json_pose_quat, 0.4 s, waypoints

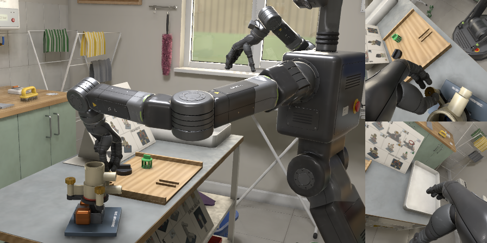R 392 -190 370, 0 0 -100, 100 0 0, 96, tips 15 -12 123, 21 106 124, 4 106 125, -13 107 122, -28 104 102. L 376 531 138, -7 20 -98, -20 96 21, 21, tips 26 -29 124, 24 -66 125, 5 -66 124, -10 -43 56, -22 -41 51. Base. Camera -452 1282 539, 59 -77 -23, -79 -61 4
{"right": {"position": [0.392, -0.190, 0.370], "rotation": [0.000, -0.707, -0.707, 0.001], "gripper": 0.096, "thumb": [0.015, -0.012, 0.123], "index": [0.021, 0.106, 0.124], "middle": [0.004, 0.106, 0.125], "ring": [-0.013, 0.107, 0.122], "little": [-0.028, 0.104, 0.102]}, "left": {"position": [0.376, 0.531, 0.138], "rotation": [0.027, 0.103, -0.989, -0.102], "gripper": 0.021, "thumb": [0.026, -0.029, 0.124], "index": [0.024, -0.066, 0.125], "middle": [0.005, -0.066, 0.124], "ring": [-0.010, -0.043, 0.056], "little": [-0.022, -0.041, 0.051]}, "base": [0.000, 0.000, 0.000]}

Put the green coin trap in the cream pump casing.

{"left": {"position": [0.379, 0.526, 0.163], "rotation": [0.028, 0.104, -0.989, -0.102], "gripper": 0.029, "thumb": [0.015, -0.025, 0.125], "index": [0.024, -0.069, 0.126], "middle": [0.006, -0.069, 0.125], "ring": [-0.010, -0.039, 0.064], "little": [-0.021, -0.039, 0.058]}}
